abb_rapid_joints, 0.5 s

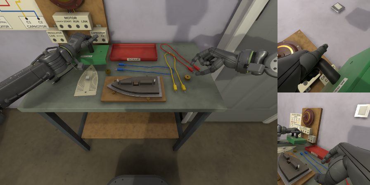R joints 111 83 -112 124 115 -24 9, 467 -196 152, 6 63 -77, 88 33 34, 15, tips 13 20 104, 13 59 105, 5 37 63, -8 34 55, -18 33 50. L joints 56 55 -61 96 0 -16 69, 678 225 111, 73 -23 -64, -59 26 -76, 0, tips 57 -79 67, 18 -41 63, 4 -40 60, -10 -38 57, -24 -39 54. Torso joints 589. Base. Head 0 52. Camera 128 0 452, 61 0 -79, 0 -100 0
T_ROB_R: MoveAbsJ [110.5,83.5,-111.8,123.7,115.3,-23.9,9.4], vmax, fine, tool0;
T_ROB_R: g_MoveTo 15.2;
T_ROB_R: Set_thumb [12.7,19.9,104.1];
T_ROB_R: Set_index [13.2,58.8,105.0];
T_ROB_R: Set_middle [4.8,36.7,62.8];
T_ROB_R: Set_ring [-8.2,34.0,55.1];
T_ROB_R: Set_little [-17.5,32.8,49.8];
T_ROB_L: MoveAbsJ [56.2,55.3,-60.9,95.6,0.0,-16.0,68.5], vmax, fine, tool0;
T_ROB_L: g_MoveTo 0.0;
T_ROB_L: Set_thumb [57.0,-79.1,66.6];
T_ROB_L: Set_index [18.4,-41.3,62.8];
T_ROB_L: Set_middle [3.9,-39.8,60.4];
T_ROB_L: Set_ring [-9.9,-38.0,57.3];
T_ROB_L: Set_little [-24.2,-38.5,53.7];
Set_torso [589.4];
Set_base [0.0,0.0,0.0];
Set_head [0.0,52.1];

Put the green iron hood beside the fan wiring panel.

T_ROB_R: MoveAbsJ [110.5,83.5,-111.8,123.8,115.4,-23.9,9.3], vmax, fine, tool0;
T_ROB_R: Set_thumb [12.8,20.4,104.1];
T_ROB_R: Set_index [12.9,58.1,105.0];
T_ROB_R: Set_middle [4.7,36.7,62.9];
T_ROB_R: Set_ring [-8.2,34.2,55.1];
T_ROB_R: Set_little [-17.2,32.8,49.9];
T_ROB_L: MoveAbsJ [62.5,49.7,-65.7,62.0,1.9,10.9,66.6], vmax, fine, tool0;
T_ROB_L: Set_thumb [53.9,-80.4,67.7];
T_ROB_L: Set_index [18.5,-41.0,58.4];
T_ROB_L: Set_middle [3.9,-40.6,56.3];
T_ROB_L: Set_ring [-9.9,-38.4,53.6];
T_ROB_L: Set_little [-24.2,-38.7,51.7];
Set_head [-0.2,51.9];
